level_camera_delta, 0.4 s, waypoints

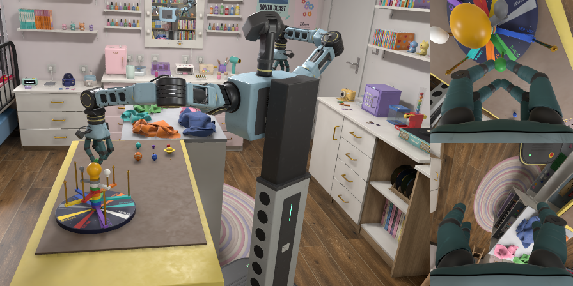R 352 394 2088, 0 100 0, -76 0 -65, 112, tips 19 -66 131, 19 66 131, -19 66 131, -19 -66 131. L -381 582 1311, 5 100 -3, -86 6 50, 14, tips 19 14 130, 19 -17 131, -19 -5 128, -19 4 128. Base. Camera 766, 2 36 93, 100 -5 0

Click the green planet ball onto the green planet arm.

Ri500500500m500500500 L500517501500501499487t500469481i500546465m500536468r500464468 B500500500
